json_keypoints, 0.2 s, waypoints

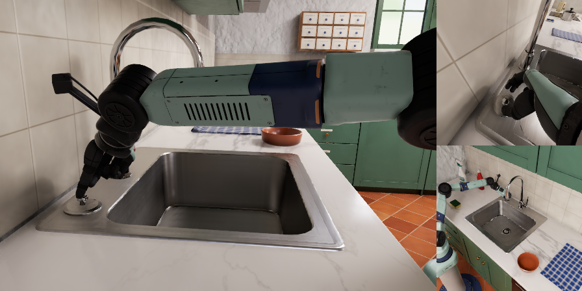R 775 12 961, 50 8 -86, 15 -99 0, 40, tips 10 19 125, 23 74 125, 6 74 125, -10 40 66, -21 39 60. Camera 482 562 1187, 8 -96 -25, -100 -9 2
{"arm": {"points": [715.1, 3.2, 1064.4, 770.3, 42.0, 960.7, 779.1, -17.4, 960.6], "thumb": [10.0, 18.9, 124.5], "index": [23.4, 74.2, 125.3], "middle": [6.1, 73.8, 125.3], "ring": [-9.6, 40.3, 66.2], "little": [-21.2, 39.1, 59.7]}}

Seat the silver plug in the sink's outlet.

{"arm": {"points": [714.9, 9.7, 1045.4, 770.2, 47.9, 941.6, 778.9, -10.8, 941.6], "thumb": [14.4, 19.8, 124.5], "index": [23.3, 74.5, 125.7], "middle": [6.1, 74.0, 125.4], "ring": [-9.7, 40.6, 66.1], "little": [-20.9, 39.7, 59.5]}}
